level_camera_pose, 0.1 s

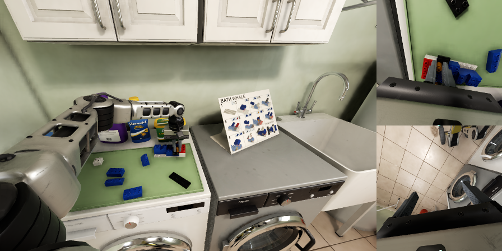R 376 245 -70, 0 100 0, -81 0 59, 110. L -54 424 538, 0 100 0, -100 0 -2, 14. Base. Head 36 29. Camera 1332, 0 48 88, 100 0 0
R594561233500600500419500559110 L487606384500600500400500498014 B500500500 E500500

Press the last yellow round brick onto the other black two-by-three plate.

L487606384500600500400500498000
